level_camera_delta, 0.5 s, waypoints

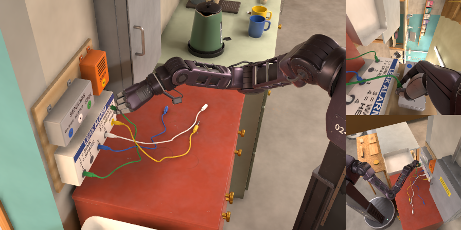R -152 736 862, -76 61 24, -42 -16 -90, 3, tips 13 27 105, 13 48 106, 6 38 53, -9 36 47, -19 36 43. Base. Camera 991, 0 66 75, 100 0 0

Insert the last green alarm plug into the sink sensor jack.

R471485496498480503497t502510497i501490497m500500500r500500500l500500500
